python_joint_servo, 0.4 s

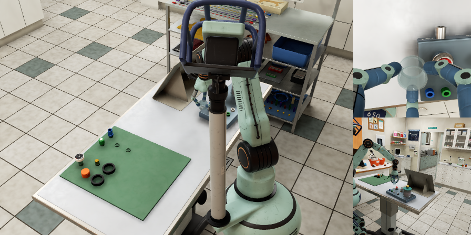R joints 10 19 102 2 52 90, 464 -78 114, 0 0 -100, -19 -98 0, 35, tips 0 -25 146, 23 13 146, -21 13 147. Torso joints 282. Base. Camera -721 733 1225, 67 -37 -64, -49 -87 0
arm.servo_j([0.168, 0.332, 1.784, 0.033, 0.901, 1.578])
arm.gripper.move(0.035)
arm.move_thumb(0.000, -0.025, 0.146)
arm.move_index(0.023, 0.013, 0.146)
arm.move_middle(-0.021, 0.013, 0.147)
torso.move(0.282)
base.move(0.000, 0.000, 0.000)

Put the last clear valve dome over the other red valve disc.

arm.servo_j([0.283, 0.392, 1.685, 0.039, 0.945, 1.471])
arm.gripper.move(0.020)
arm.move_thumb(0.000, -0.015, 0.142)
arm.move_index(0.010, 0.007, 0.141)
arm.move_middle(-0.007, 0.004, 0.141)
